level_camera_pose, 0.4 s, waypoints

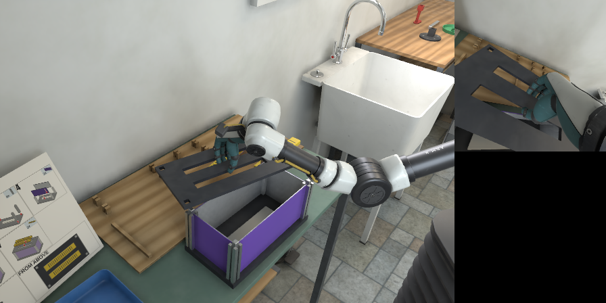R 22 679 854, -6 99 -9, -53 4 85, 32, tips 14 24 124, 21 71 125, 4 71 125, -13 71 122, -28 69 110. Base. Camera 1742, 2 60 80, 100 -4 0
R505670463494599491447504585032t500500500i500500500m500500500r500500500l500500500 B500500500

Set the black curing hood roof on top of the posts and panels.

R505669463494599491447504585017t499520494i500490498m500493498r500496499 B435442579
